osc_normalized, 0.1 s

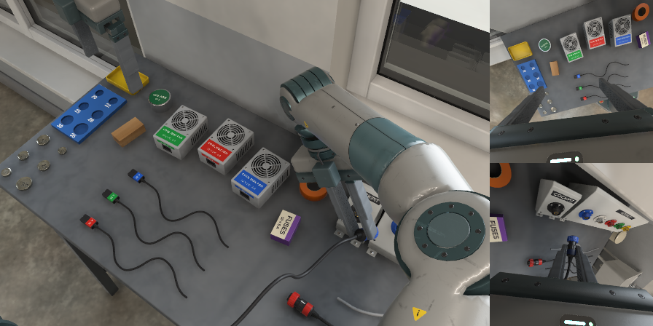R 604 16 126, -6 -57 -82, 34 -79 52, 20. L 481 505 282, 0 0 -100, 0 -100 0, 128. Base. Camera 233 -140 858, 37 45 -81, 71 -70 -6

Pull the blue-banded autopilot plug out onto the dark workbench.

[-0.012, 0.021, -0.016, 0.065, -0.039, -0.092, 1.00, 0.000, 0.000, 0.000, 0.000, 0.000, 0.000, -1.00, 0.000, 0.000, 0.000]
